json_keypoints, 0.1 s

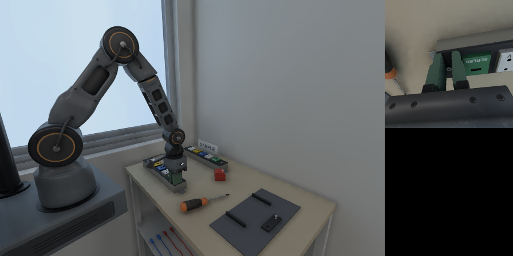R 396 -91 50, 0 0 -100, 16 99 0, 13. Base. Camera -27 -588 438, 70 66 -26, 68 -73 -2
{"arm": {"points": [395.7, -90.5, 170.1, 393.2, -106.9, 50.1, 398.4, -74.1, 50.1]}, "base": [0.0, 0.0, 0.000]}

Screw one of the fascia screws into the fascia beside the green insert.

{"arm": {"points": [399.1, -98.5, 170.1, 396.6, -114.6, 50.1, 401.8, -82.1, 50.1]}, "base": [-0.1, 0.0, 0.001]}
